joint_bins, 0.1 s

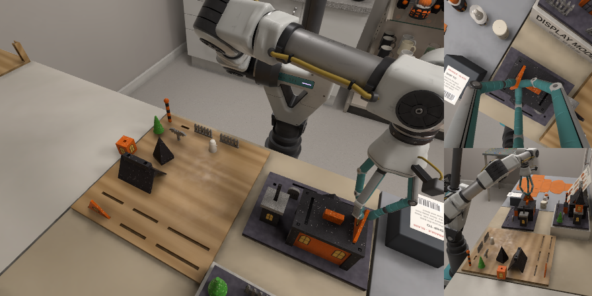R joints 144 -9 -102 70 -53 84 -18, 486 259 169, 12 7 -99, 5 -100 -6, 2, tips 0 -10 198, 4 4 197, -4 4 197. Torso joints 168. Base. Camera 857 118 651, -61 -30 -74, -46 89 1

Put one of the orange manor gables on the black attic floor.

128 128 128 130 128 127 129 2 128 128 128 128 128 128 128 128 128 128 128 128 128
